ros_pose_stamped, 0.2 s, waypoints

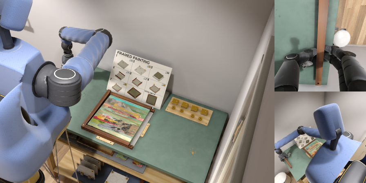R 748 269 30, 0 0 -100, 0 100 0, 18, tips 0 -20 176, 15 20 177, -15 20 177. Base. Camera -646 -861 1571, 66 28 -70, 43 -90 5
pose: {position: {x: 0.7480, y: 0.2687, z: 0.0299}, orientation: {x: -0.002, y: -1.000, z: 0.001, w: 0.001}}
gripper: {position: 0.0178}
thumb: {thumb_x: 0.0000, thumb_y: -0.0203, thumb_z: 0.1757}
index: {index_x: 0.0152, index_y: 0.0200, index_z: 0.1774}
middle: {middle_x: -0.0152, middle_y: 0.0200, middle_z: 0.1774}
base: {forward: 0.0000, left: 0.0000, turn_left: 0.000}

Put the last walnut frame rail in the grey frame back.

pose: {position: {x: 0.7477, y: 0.2686, z: 0.0395}, orientation: {x: -0.002, y: -1.000, z: 0.001, w: 0.001}}
gripper: {position: 0.0028}
thumb: {thumb_x: 0.0000, thumb_y: -0.0021, thumb_z: 0.1685}
index: {index_x: 0.0152, index_y: 0.0050, index_z: 0.1724}
middle: {middle_x: -0.0152, middle_y: 0.0060, middle_z: 0.1724}
base: {forward: 0.0000, left: 0.0001, turn_left: 0.000}
